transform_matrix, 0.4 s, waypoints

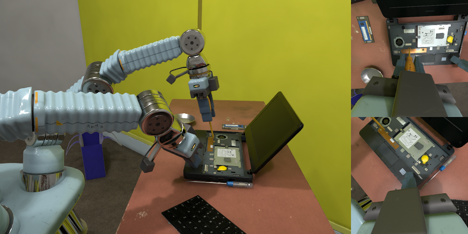R 637 -53 40, 36 50 -78, 81 -58 1, 0. L 669 113 104, 23 -3 -97, -26 -97 -3, 25. Camera 666 -682 415, -11 92 -37, 99 12 -1
right matrix: 0.452 0.815 0.363 0.637 0.641 -0.580 0.503 -0.053 0.620 0.005 -0.785 0.040; gripper: 0.000
left matrix: 0.939 -0.258 0.226 0.669 -0.259 -0.966 -0.027 0.113 0.225 -0.033 -0.974 0.104; gripper: 0.025

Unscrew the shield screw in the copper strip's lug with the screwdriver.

right matrix: 0.454 0.816 0.359 0.637 0.643 -0.579 0.502 -0.053 0.617 0.003 -0.787 0.037
left matrix: 0.705 0.673 0.223 0.670 0.694 -0.719 -0.024 0.112 0.144 0.172 -0.974 0.100; gripper: 0.000
